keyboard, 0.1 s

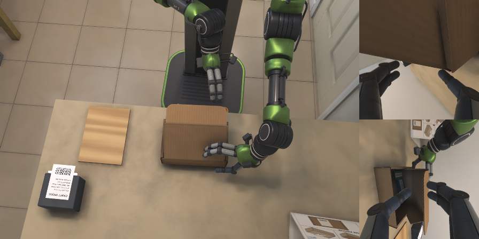R 98 1007 484, 10 35 -93, 4 -94 -34, 31, tips 0 -25 145, 12 24 147, -12 24 147. L 94 1089 287, -88 47 -3, 44 80 -41, 79, tips 0 48 145, 12 -47 147, -12 -48 147. Base. Camera 1193, -2 93 37, 100 2 0

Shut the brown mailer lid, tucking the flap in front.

R> s6 k2 L> w4
